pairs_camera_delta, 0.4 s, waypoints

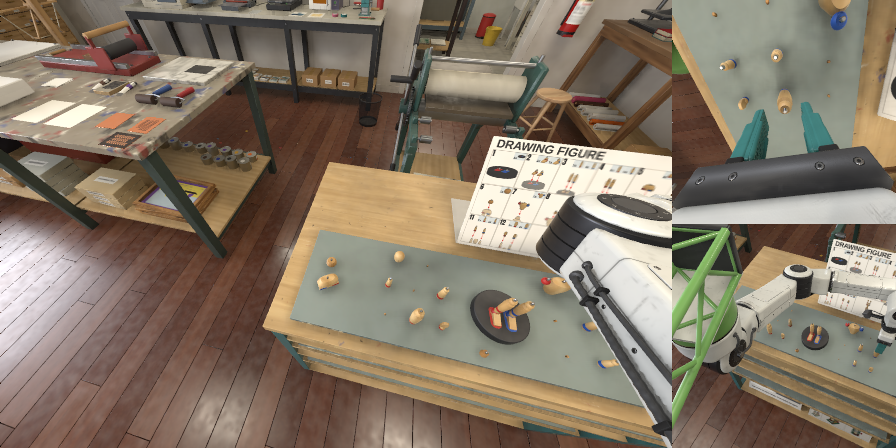R 641 195 449, 0 61 79, 22 -77 60, 44. Base. Camera 1423, 0 -62 -79

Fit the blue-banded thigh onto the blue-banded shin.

position x=+0 y=+37 z=+48 rotation rx=+0.0 ry=-0.1 rz=-0.3 | base forward=+0 left=+0 turn_left=+0.0
